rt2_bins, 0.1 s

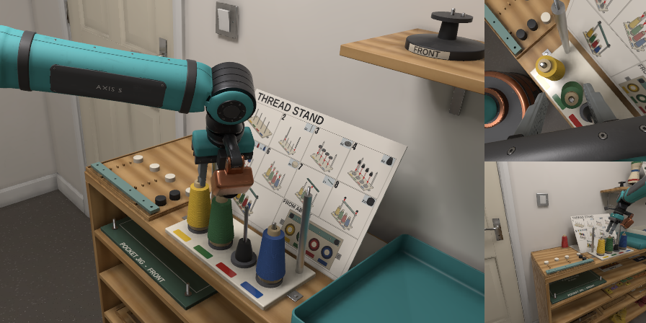R 499 -373 170, 26 26 -93, 72 -70 1, 54. Camera -222 -841 648, 77 44 -46, 52 -86 4

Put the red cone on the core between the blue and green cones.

0 130 134 134 128 128 164 129
